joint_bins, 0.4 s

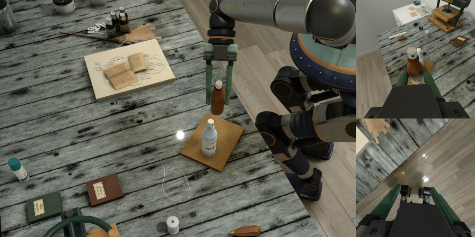R joints 115 2 -94 68 -65 97 -113, 446 29 924, 0 0 -100, 0 -100 0, 80. L joints 1 129 -7 124 92 -99 138, 257 519 902, -25 66 -71, 94 34 -2, 35. Torso joints 160. Camera 59 1125 1633, 28 -55 -79, -90 -43 -2

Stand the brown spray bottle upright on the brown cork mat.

128 128 128 129 128 128 128 255 79 130 132 150 101 130 179 96 128
